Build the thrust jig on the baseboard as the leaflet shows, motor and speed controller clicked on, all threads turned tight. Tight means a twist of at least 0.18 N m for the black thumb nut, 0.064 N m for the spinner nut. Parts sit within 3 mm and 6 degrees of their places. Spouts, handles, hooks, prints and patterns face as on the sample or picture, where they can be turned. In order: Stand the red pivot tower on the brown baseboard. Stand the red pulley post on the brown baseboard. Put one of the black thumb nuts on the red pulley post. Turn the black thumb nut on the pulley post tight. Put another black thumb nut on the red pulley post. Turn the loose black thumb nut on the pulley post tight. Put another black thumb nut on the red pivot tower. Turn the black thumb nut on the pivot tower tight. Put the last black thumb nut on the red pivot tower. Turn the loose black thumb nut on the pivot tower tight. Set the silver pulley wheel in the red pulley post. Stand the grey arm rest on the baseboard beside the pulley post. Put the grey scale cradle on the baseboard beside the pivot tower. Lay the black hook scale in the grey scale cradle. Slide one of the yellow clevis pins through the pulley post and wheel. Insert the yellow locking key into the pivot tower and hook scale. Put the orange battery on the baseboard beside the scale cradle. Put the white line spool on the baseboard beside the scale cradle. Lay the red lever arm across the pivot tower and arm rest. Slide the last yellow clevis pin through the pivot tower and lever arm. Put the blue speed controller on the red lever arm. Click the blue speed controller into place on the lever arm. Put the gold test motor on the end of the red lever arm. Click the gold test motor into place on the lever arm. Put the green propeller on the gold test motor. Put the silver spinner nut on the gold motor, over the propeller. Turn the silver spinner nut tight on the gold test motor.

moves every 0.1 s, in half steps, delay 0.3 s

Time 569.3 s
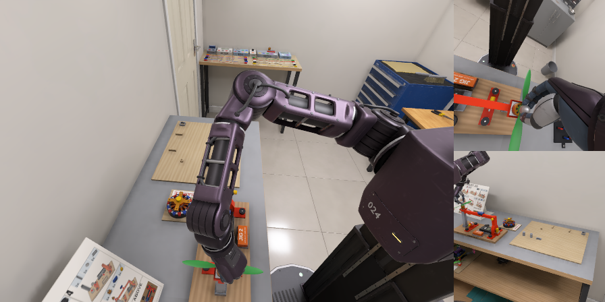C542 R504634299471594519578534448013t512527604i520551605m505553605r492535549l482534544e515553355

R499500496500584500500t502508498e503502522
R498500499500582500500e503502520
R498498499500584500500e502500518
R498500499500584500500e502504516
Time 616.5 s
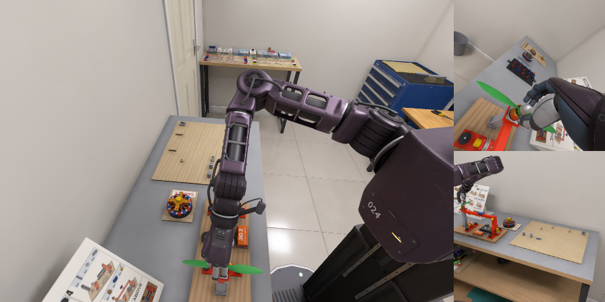C542 R503636300500600501484501401025t513521605i520558605m505558605r492534553l482533547e521562380

R503500497498444500500l500500501
R503498497500466500500l500500501
hold
Rl501500501
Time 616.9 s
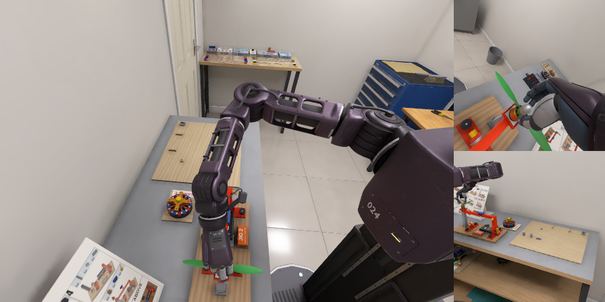C542 R503636299500600500527500404025t513521605i520558605m505558605r492534555l482533549e520570379

hold
hold
hold
Rt500505500i500498500m500497500
R504500499499500502500t500506500i500496500m500495500
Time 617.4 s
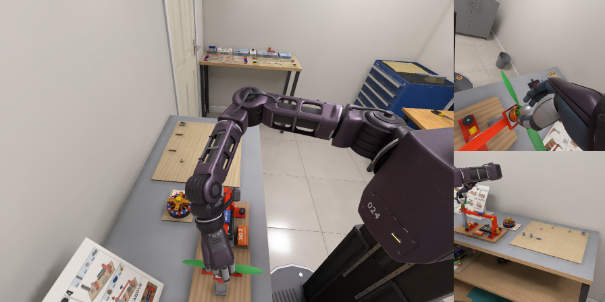C542 R503636299500600500536500407025t513521605i520558605m505558605r492534556l482533550e519573377

hold
Rt500504499i500496500m500495500
R501500498i500496500
Rt500505499i499499500m500498499r500500499
Rt501510497i499498499m500497498r500500498l500500498
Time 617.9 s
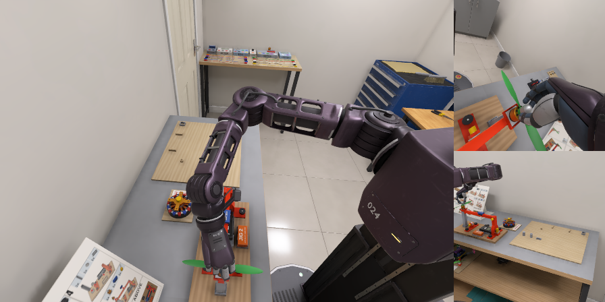C542 R503636300499600500536500407016t513526605i520554605m505554605r492534556l482533550e519573378

Rt501513496i499497499m500495498r500500497
hold
Rt500509498r500500498l501500498
Rr500500498
Rr500500498l501500498
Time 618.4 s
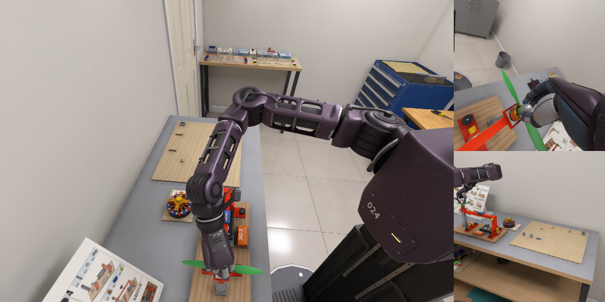C542 R503636299499600499536500407012t513529604i520552605m505553605r492534554l482533549e519573378

Rr500500498l500500498
R504500499500508500500
R504500499500524500500t501509497r500500498l500500498
R502500500500536500500
R501498498500542500500
R501500498500542500500m500494497r500501499l500501499e503464505
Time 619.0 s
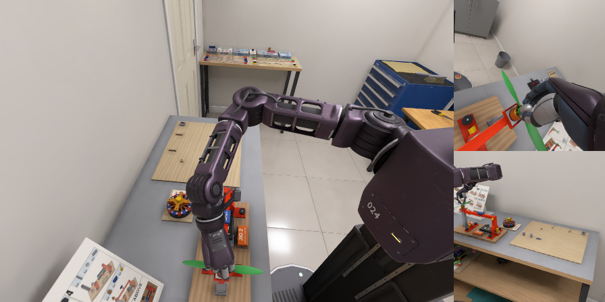C542 R503636299499600499535500406011t512529604i520552605m505553605r492533550l482533545e519573378

R502498500500542500500
R502498500500542500500
R504500499500544500500e503476503
R504500499500544500500t504508497m499492497r499501499l500501499
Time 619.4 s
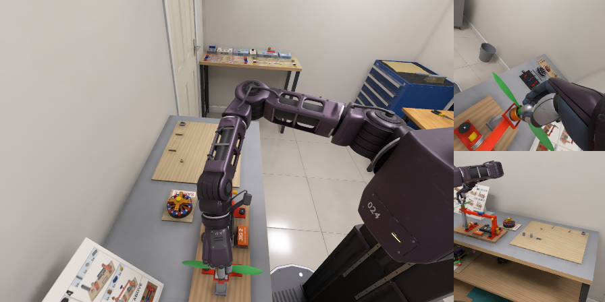C542 R503636299499600500509500400011t512529604i520551605m505554606r492534549l482533544e520568380

R502500500500544500500
R501500498500542500500
R501498498500544500500
R501498498500536500500t505508498m500495498r500501499
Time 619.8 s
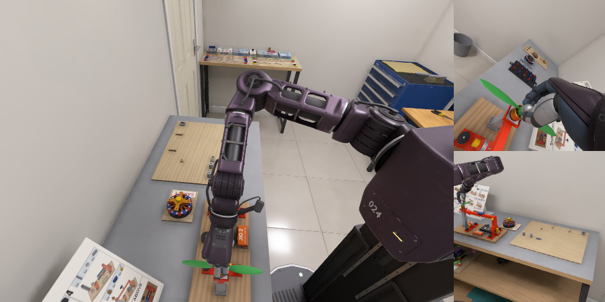C542 R504636300499600500480500402011t511529604i520552605m505554605r492534548l482534543e521563381

hold
R501498498500506500500t504509498i499495498m500499500
hold
Rt504510498i499493498m500498500
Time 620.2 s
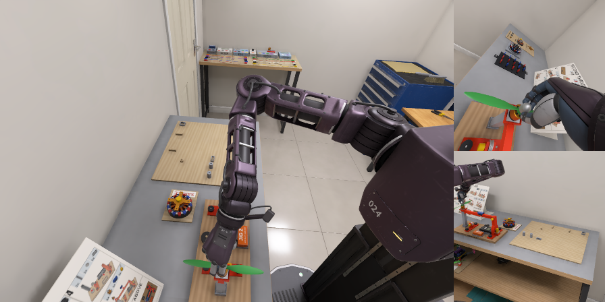C542 R503636300500600500454500411010t512529604i520553605m505550604r491535547l482535543e521567382

R501500498500498500500
R501500498500484500500t504510497i498492498m500497499
R503500497500472500500m500498499
R501498498500478500500t504508497i498494498m500499499
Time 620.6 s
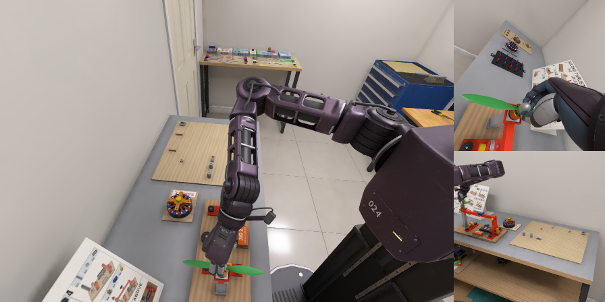C542 R503636300500600500452500412010t512529604i520554605m505550604r491536547l482535542e521568382

R501498498500490500500t503507498
Ri499492498
Rt502511496i499490497m500498499
Rt502513495
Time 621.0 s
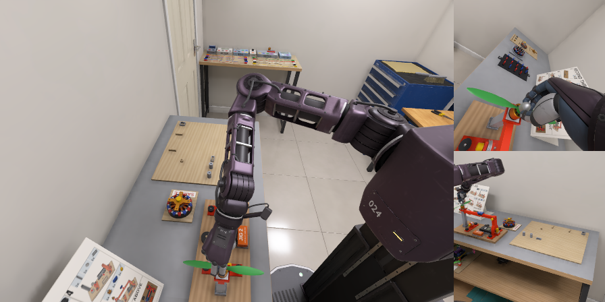C542 R503636299500600500464499407010t513530604i520554605m505549604r491536547l482535542e521565382

Rt502514495i498489496m500497499
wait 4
R504494499
R504492499
R501490498
R501494498m500499500
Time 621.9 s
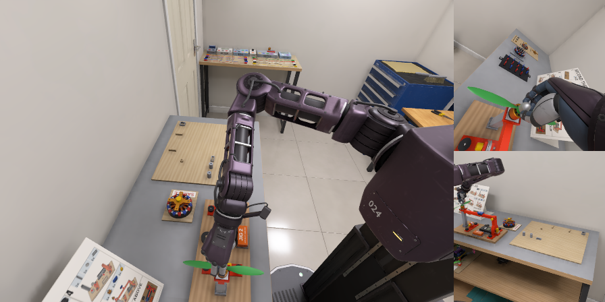C542 R503636299500600500465500407009t513530604i520554605m505548604r491536547l482535542e521565382

hold
hold
hold
Rt502512496
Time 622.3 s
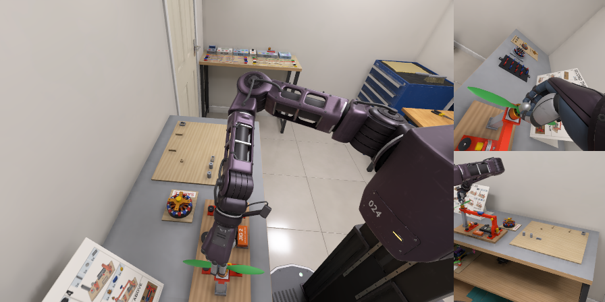C542 R503635300500600500464500407009t513530604i520554605m505548604r491536547l482535542e521564382

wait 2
R501500498
R501502498t502512496m501499500
R500504498t502511496
R500506498i499490497
Rt502511497i499492498m500499500
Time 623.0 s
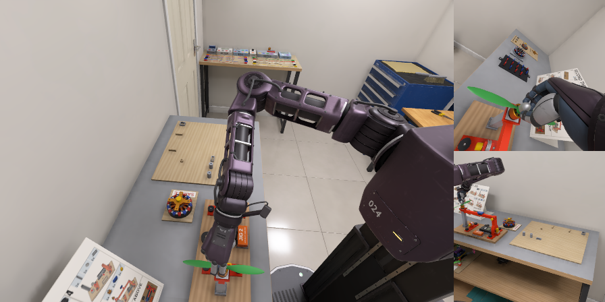C542 R503635300500600500464500407009t513530604i520554605m505549604r491536547l482535542e521564382

Rt502510497
Rm500500499
Rt502507498i498493498m500501500
Rt501505499i499495499m500502501l500500501
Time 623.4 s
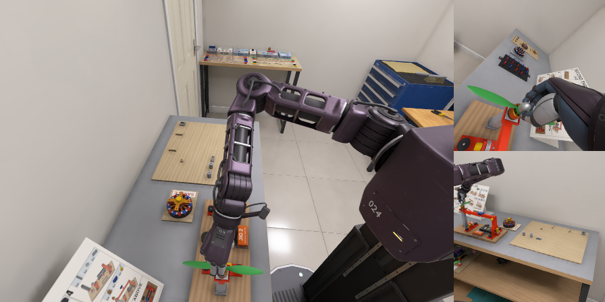C542 R503636300500600500464499407009t513530604i521554605m505549605r491536547l482535542e521565382

Rt501502499i499497499m500500501
Rt500501500i501500500m500499500l500500499
Rt500498500i500502500m500501499l500500499
Rt500496500i500504500m500503499
Rt500491500i500507500m500508500r500500501l501499502
Ri500505500r500498505l501499503
Rt500495500i500501500r500499504l501498505
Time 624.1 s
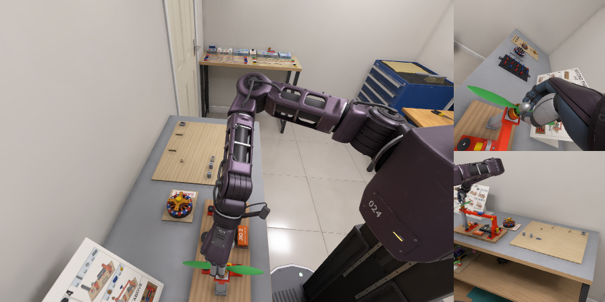C542 R503636300500600500464500407013t513528605i521556606m505551605r491536547l481535542e521565382

Ri499498500m500502500r500498504l500499503
Rr500500504
Rr500500504l500500501
Rl500500501
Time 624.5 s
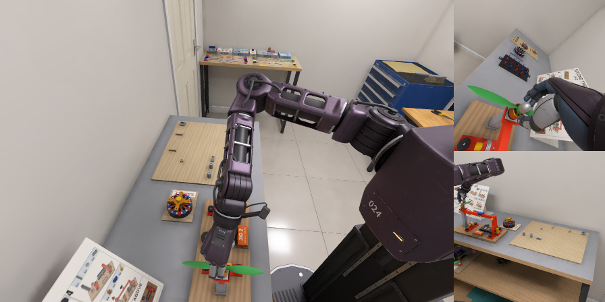C542 R503636300500600500464500407027t513520605i521561606m505558605r491534551l482533546e521565382

Rl500500501
Rl500500501
Rl501500501
Rl501500501
R501496498t500495500i500505500m500505500l501500501
R504478499l500500501
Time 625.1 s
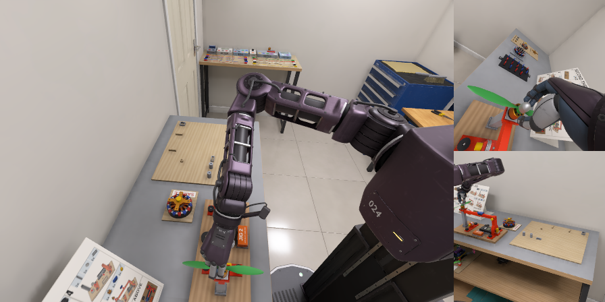C542 R503636300500600500464500407027t513520605i520559606m505559605r492534555l482533548e521565382

R502460501l500500501
R501448520500498500500
R497448544500496500500
R494452574500496500500
R489460598500496500500
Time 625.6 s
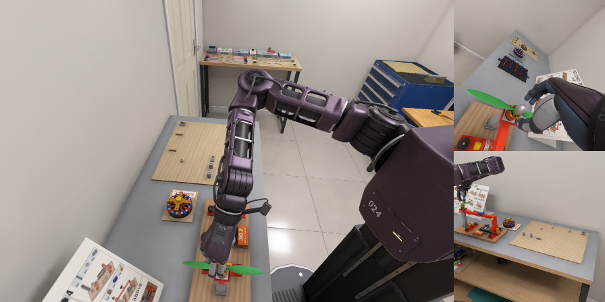C542 R503631300500600500465500406036t513515605i520564606m505564605r492534555l482533550e522563382

R491472612
R492488615
R494502615502498500500
R495510611
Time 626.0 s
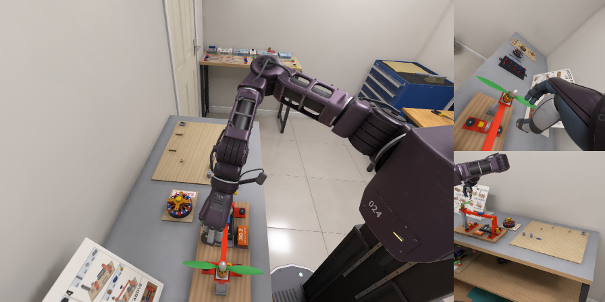C542 R501622316500600499467499406036t513515604i520564606m505564605r492534555l482533550e530558394

R496514592
R500514566
R501510537
hold
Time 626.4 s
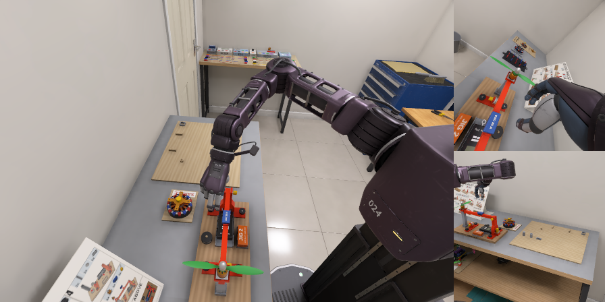C542 R499623338500600499468499405036t513515604i520564606m505564605r492534555l482533550e544563410

hold
hold
hold
hold
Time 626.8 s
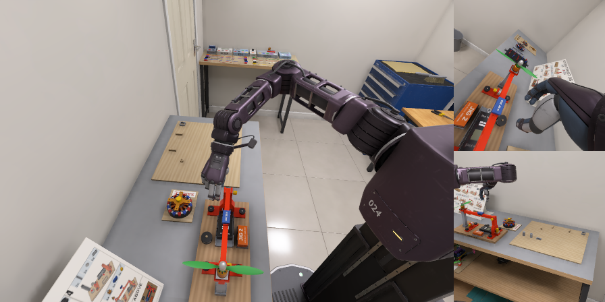C542 R499625346500600500468499405036t513515604i520564606m505564605r492534555l482533550e550565414

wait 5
B499499500
B491495500
B478489499
B466483499
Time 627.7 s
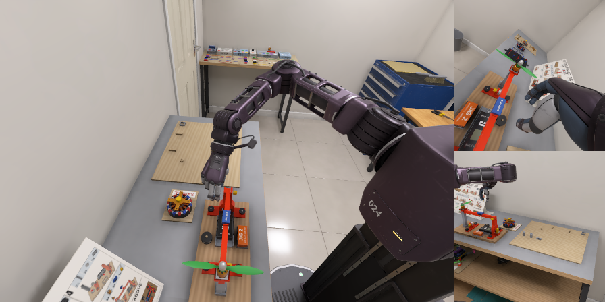C542 R499625345500600500468500405036t513515604i520564606m505564605r492534555l482533550e550565414

B463481498
B469484499
B483491499
hold
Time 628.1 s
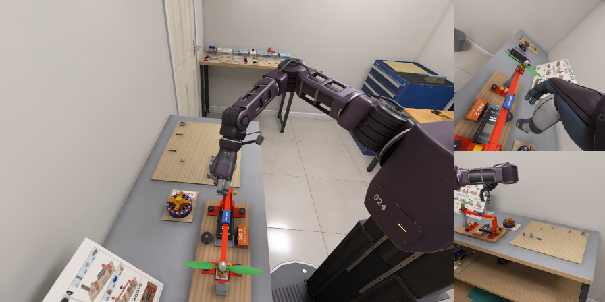C542 R508625352500600500468500405036t513515604i520564606m505564605r492534555l482533550e557566420

hold
hold
hold
hold
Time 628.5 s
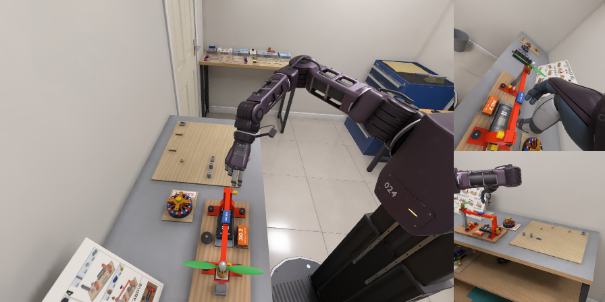C542 R514624357500600500467500405036t513515604i520564606m505564605r492534555l482533550e564565425

hold
hold
hold
R505512505500490500500t500506500i500494500m500495500
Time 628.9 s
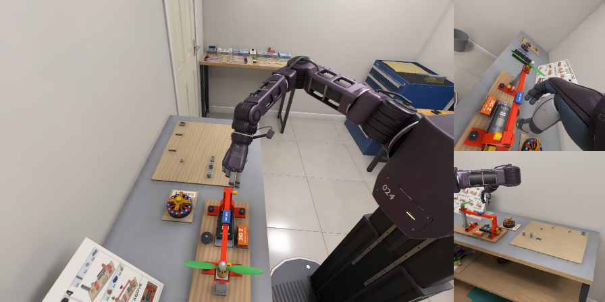C542 R514624357500600500467500405036t513515604i520564606m505564605r492534555l482533550e564565425

R513526517500480502500
R517538525500470502500t500506500i500494500m500495500
R518540524500464502500t500505500i500494500m500495500
R516542523500460500500t500504500i500494500m500495500
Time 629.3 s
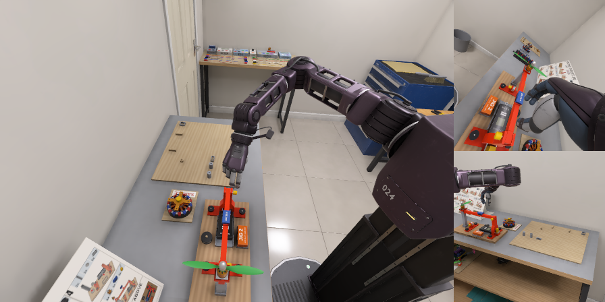C542 R514626358500600500471500404031t513518605i520561606m505561605r492534555l482533550e565566425

R516542523500460500500t500504500i500493500m500495500
R516544521500460500500t500504500i500493500m500495500
R517546518500462500500t500504500i500493500m500495500
R514544513501472498500t500505500i500493499m500495500
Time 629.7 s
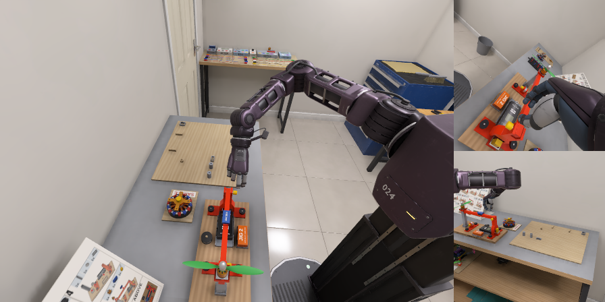C542 R517634363499600499495499400018t513523605i520553606m505555605r492534555l482533550e565569426

R508540506501482498500t500505500i500493499m500495500
R503524503502492500500t500505500m500495500
R502510500t500505500m500495500
Rt500505500m500495500
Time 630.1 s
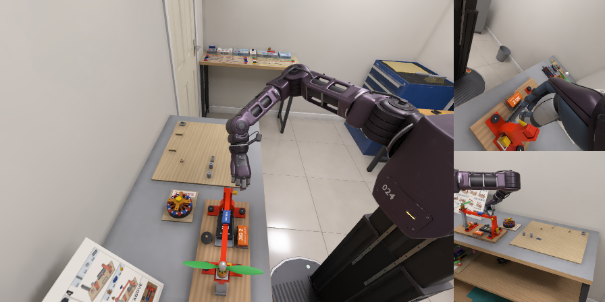C542 R520643367500600499518499402006t513528605i520545606m505549605r492534555l482533550e563572424

Rm500499500
Rt500506498i499497499m500498499
Rt501511495i498495498m500495497r500500498l500500498
Rt501515493i498492497m499492496l501500498
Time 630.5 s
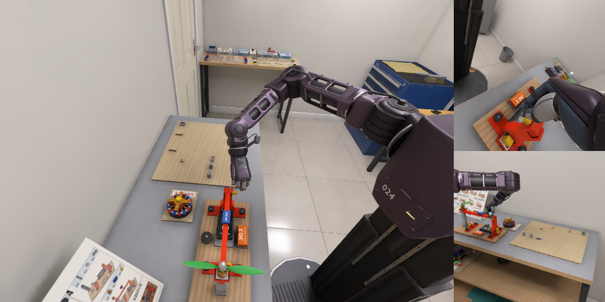C542 R520645367500600500520500402000t513534605i520542605m505543605r492534555l482533550e561573423

Rt501506498i499496499m500497499r500500498
Rt500503500i499498500m500499500r500500498l501500498
Ri499498499r500500498
Rr500500498
Rt501504499i500499500r500501499l500501499
Rt501504499r500501500l500500501
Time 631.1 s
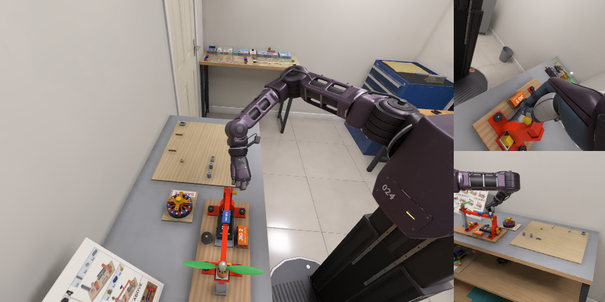C542 R520645367500600500520500402000t513536604i520541605m505542605r492534553l483533547e561573423

Rr500500501
Rr500500502l500500502
Rt500503499i500499500
Rr500500501l500500501
hold
Rt500503499
hold
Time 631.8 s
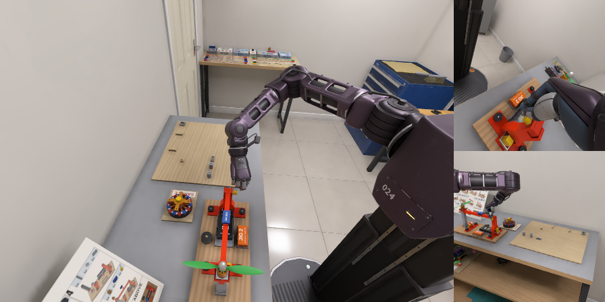C542 R520645367500600500520500402000t512535605i520542605m505542605r492534553l482533548e561573423

R501502498
R501510498t500504498
R500518500m500498499
R500520500i499498499
R500520500t500505499m500497499r500500499l500500499e493500496
R500520500r500500498
R498518499l500501498
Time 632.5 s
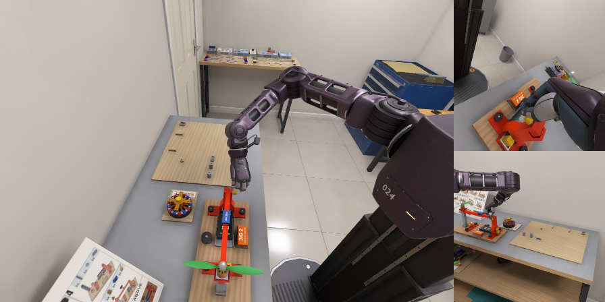C542 R520647367500600500520500402000t513536604i521542605m505542605r492534553l482533548e561574423

R498510499m499498499
R496502499t500504499l501500500
R496500499
R496500499m500498499r500500501
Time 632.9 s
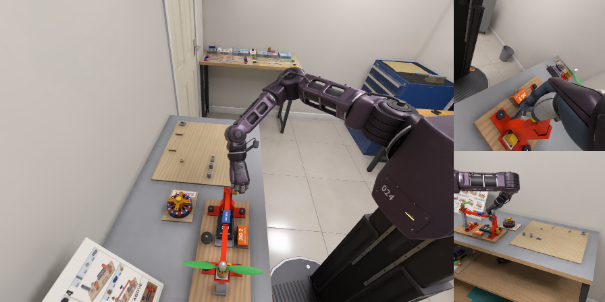C542 R519651368500600500520500402000t513536605i520542605m506542605r492534552l482533547e559574422

Rl500500501
R498498499
Rt500503499
R501498498
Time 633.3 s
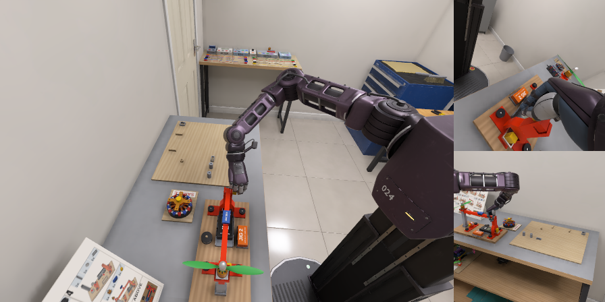C542 R518652368500600500520500402000t512536605i520542605m505542605r492534552l482533547e558575421

R505498497m500498499
hold
hold
R504500499
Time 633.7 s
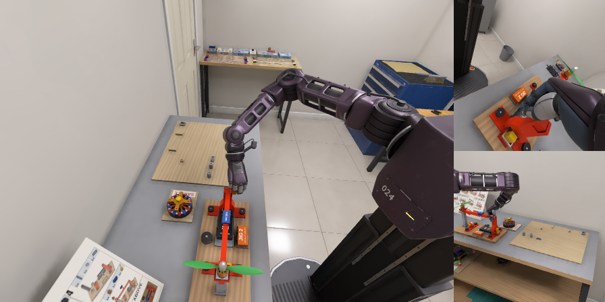C542 R518652368500600500520500402000t512536605i520542605m505542605r492534553l482533548e558575421

hold
hold
hold
hold
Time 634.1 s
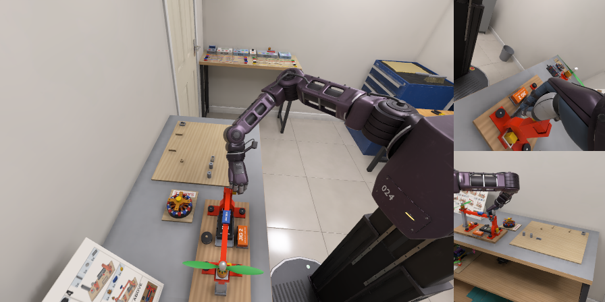C542 R519652368500600500520500402000t512536605i520542605m505542605r492534553l482533548e559575421

hold
R501480498
R501462496
R501456481
R500462461
R495470431
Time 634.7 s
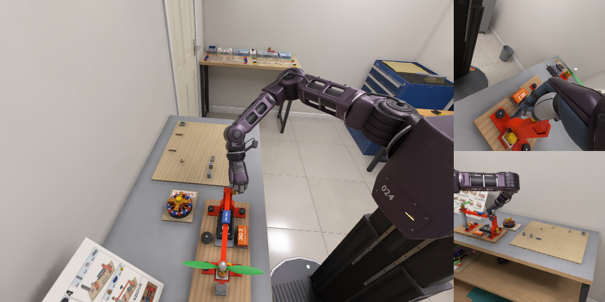C542 R519650368500600500520500402000t512536605i520542605m505542605r492534553l482533548e559574422

R489474408
R483480393e442486451
R481486391e437486439
R480494389e437492431
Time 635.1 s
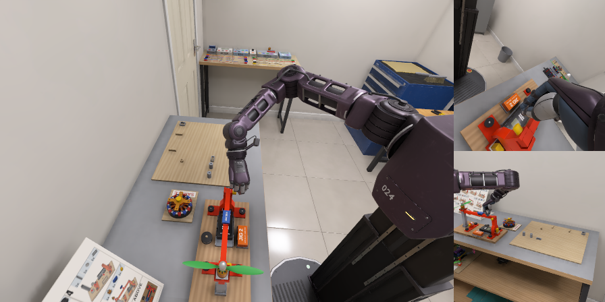C542 R518643359500600500520500402000t512536605i520542605m505542605r492534553l482533548e558572421

R482502389e440500426
R483508393e446504423
R488512402e452508423
R494520425e466514440
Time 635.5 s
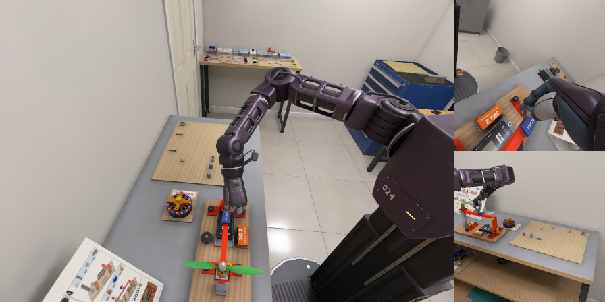C542 R514641338500600500520500402000t512536605i520542605m505542605r492534553l482533548e545570409

R498524453e480516462
R501516481
R503506495
hold
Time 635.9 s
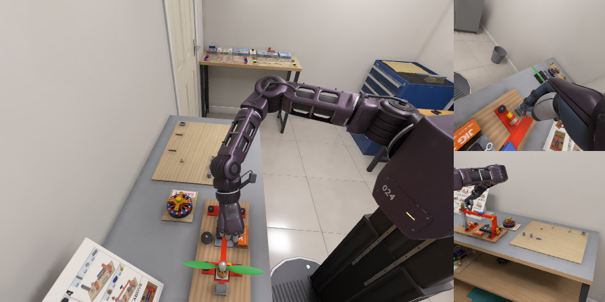C542 R512644320501600500520500402000t512536605i520542605m505542605r492534553l482533548e536571394

hold
hold
hold
hold
hold
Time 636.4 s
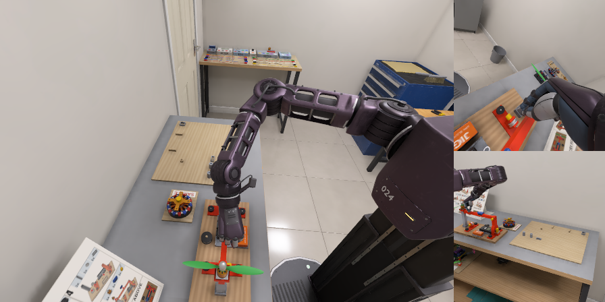C542 R512645319500600500520500402000t512536605i520542605m505542605r492534553l482533548e535572392

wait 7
R501508498
R500516498
R500522498
R500522500
R500520500
R500518500
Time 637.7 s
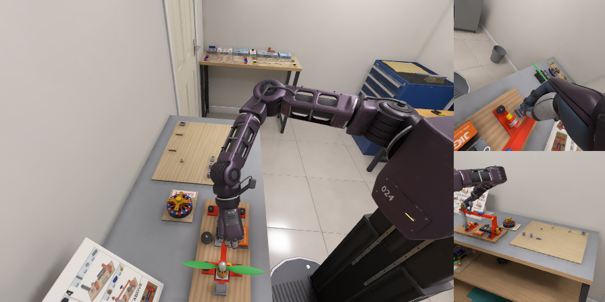C542 R511647319500600500520500402000t512536605i520542605m505542605r492534553l482533548e535574392

R498512499
R496504499
R496500499
R498500499
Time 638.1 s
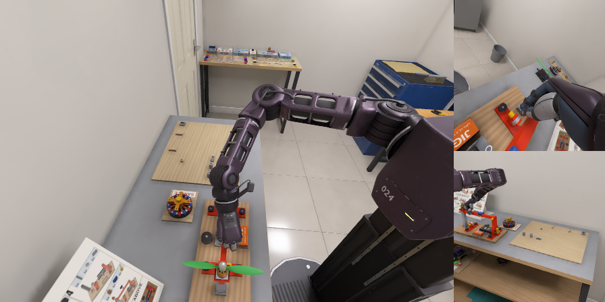C542 R511651319500600500520500402000t512536605i520542605m505542605r492534553l482533548e534577391

R500500498
R500498498
R500498498
hold
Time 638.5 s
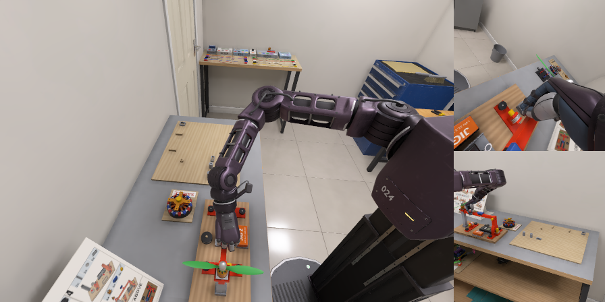C542 R510652319500600500520500402000t512536605i520542605m505542605r492534553l482533548e534577391

R503500497
R507500496
hold
R504498499
